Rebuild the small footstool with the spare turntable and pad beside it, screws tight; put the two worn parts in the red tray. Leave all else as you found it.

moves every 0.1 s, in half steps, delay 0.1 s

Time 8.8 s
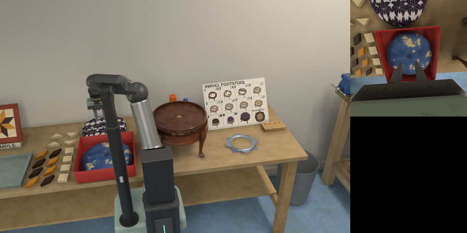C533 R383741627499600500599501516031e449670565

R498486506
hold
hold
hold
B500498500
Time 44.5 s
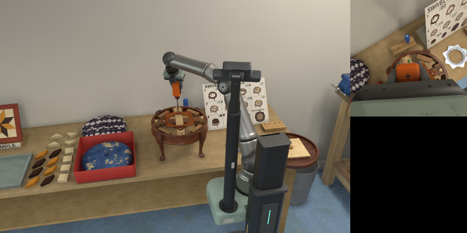C533 R491718670513591540595500470042e553677589

R500514500
R500516500
hold
R498514502
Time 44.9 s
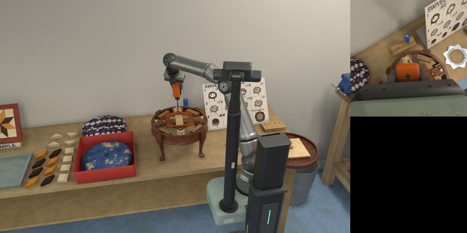C533 R491719669513591541595500470042e553676589

hold
hold
R498514500
R498514500
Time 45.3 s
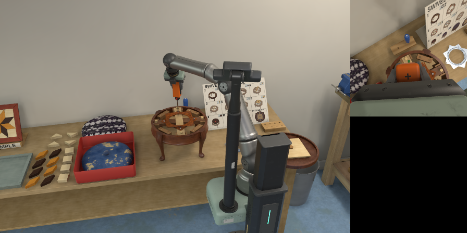C533 R491719669513591541595500470042e553676589

R498514502
R498514502
hold
hold
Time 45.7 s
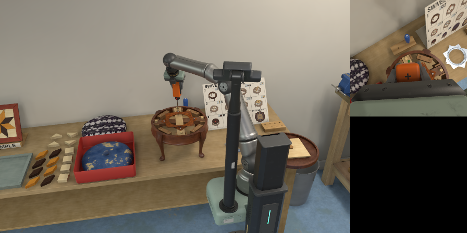C533 R491719669513591541595500470042e553676589

hold
hold
R498516502
R498514502
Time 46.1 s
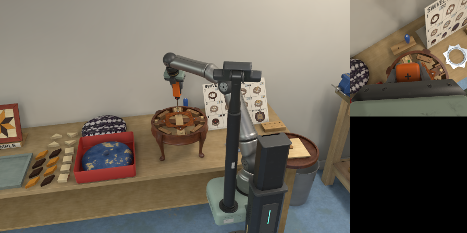C533 R491718669513590541595501470042e553676589

hold
R498514502
hold
hold
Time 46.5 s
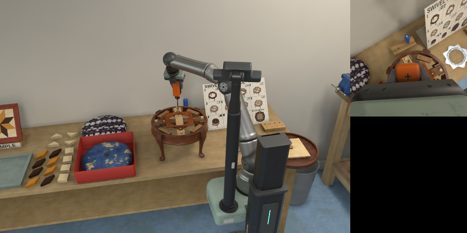C533 R491718669513590541595500470042e553676589

R498516502
R498516502
R498516502
R498516502
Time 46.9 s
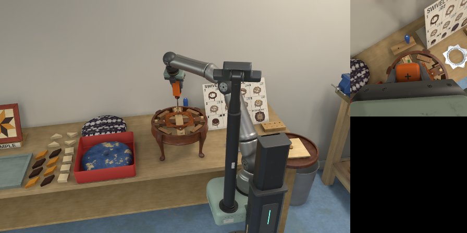C533 R491717669513590541595500470042e553676589

R498516502
R498516502
R498516502
hold
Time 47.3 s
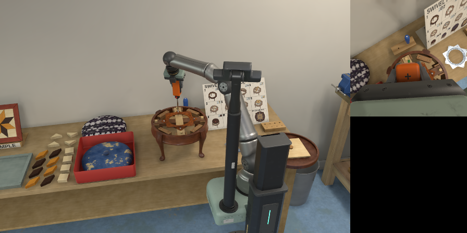C533 R491717669512590541595501470042e553676589

R498516502
hold
hold
hold
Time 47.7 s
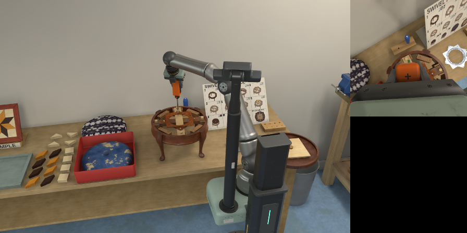C533 R491717669512590541595500470042e553676589

hold
R498506502
R498496502
R500488502
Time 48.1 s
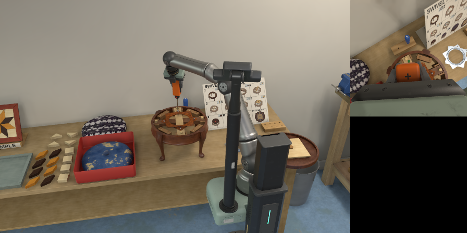C533 R491717669513591540595500470042e552676589

R502480500
hold
hold
R498498500
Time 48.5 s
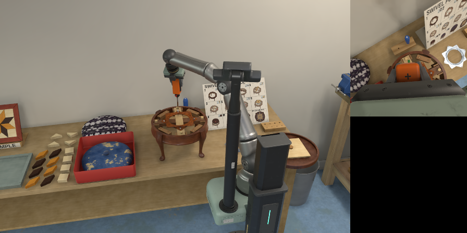C533 R491714670513591540595500470042e552677589

hold
R502496498
R509486491500504500500
R519478483500510500500
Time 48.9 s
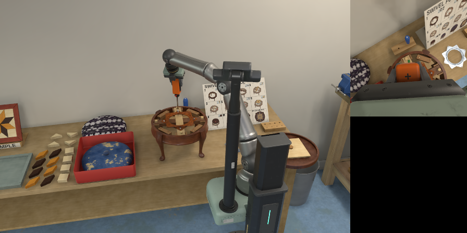C533 R491714670513591540595500470042e552677589

R538478467500518500500
R557484454500524500500
R570492442500526500500
R570502440500524500500
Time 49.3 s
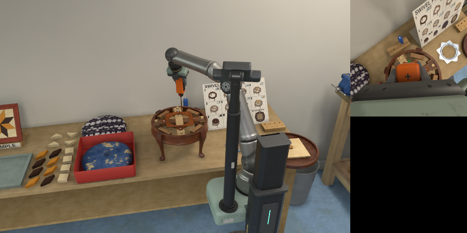C533 R499710663517591538591500458042e557672583

R564510445500524500500
R556516452500524498500
R538520467500516498500
R519520483498510500500
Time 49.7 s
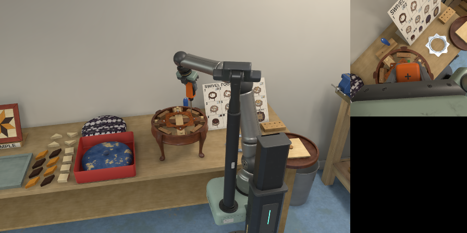C533 R513713651524590535582500442042e565666570

R508512493
hold
hold
hold
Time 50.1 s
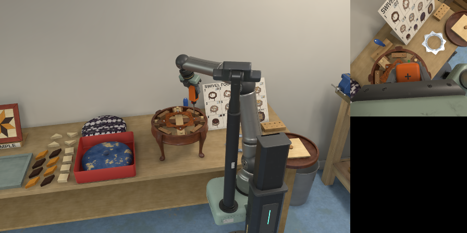C533 R516716649526591533579500439042e567665568

hold
hold
R498506498
R498514498
R498518500
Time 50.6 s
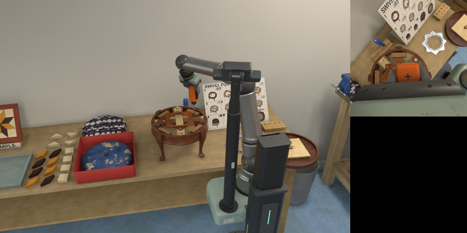C533 R515717649526591533579500439042e567665568

R500516500
R500514500
R500512498
R498514500
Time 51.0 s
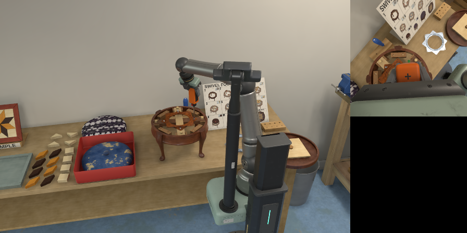C533 R516719649526590534579500439042e567665568

R498516500
hold
hold
hold
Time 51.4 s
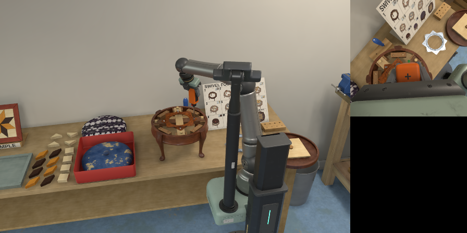C533 R516720649526590534579500439042e567665568

R498512502
hold
hold
R498512500
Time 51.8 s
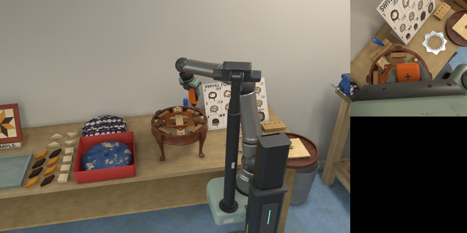C533 R516719649526590534579500439042e567665568

hold
hold
hold
hold
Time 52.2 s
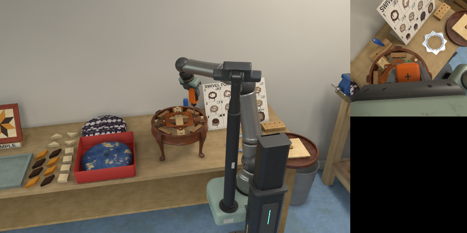C533 R516719649527590534579500439042e567665568

R498516502
R498514502
hold
hold
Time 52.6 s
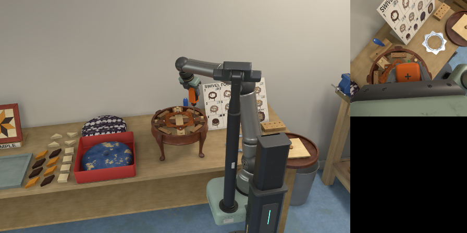C533 R516718649527590534579500439042e566665568

R498516500
R498516502
R498516502
R498516502
